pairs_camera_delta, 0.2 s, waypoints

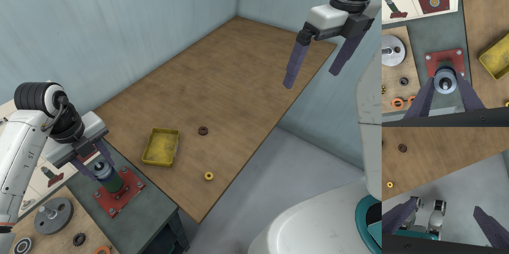R 308 -130 522, 5 62 78, 95 -28 16, 128. L -247 114 563, 5 63 78, 66 -60 44, 47. Base. Camera 658, -6 -62 -78

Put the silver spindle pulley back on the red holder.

R: position x=+0 y=+0 z=+0 | L: position x=+0 y=+0 z=+0 rotation rx=-0.2 ry=-0.2 rz=+0.0 grip=+19 | base forward=+0 left=+0 turn_left=+0.0
